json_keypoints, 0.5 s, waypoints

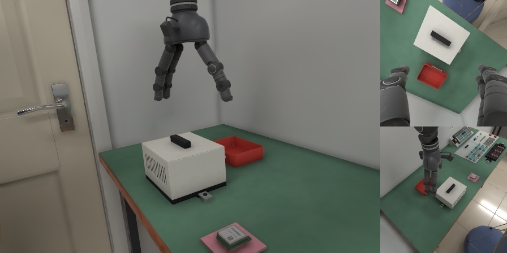R 603 135 194, 1 0 -100, -55 83 0, 152, tips 0 -92 177, 15 90 178, -15 90 178. Camera 363 -451 277, 35 90 -25, 92 -38 -8
{"arm": {"points": [602.0, 134.1, 314.2, 650.4, 62.7, 194.2, 555.4, 206.4, 194.1], "thumb": [0.0, -91.8, 176.7], "index": [15.2, 90.2, 178.2], "middle": [-15.2, 90.2, 178.2]}}

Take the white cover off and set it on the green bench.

{"arm": {"points": [550.9, 85.7, 241.1, 636.1, 77.8, 120.7, 464.5, 93.7, 121.5], "index": [15.2, 90.1, 178.2], "middle": [-15.2, 90.1, 178.2]}}
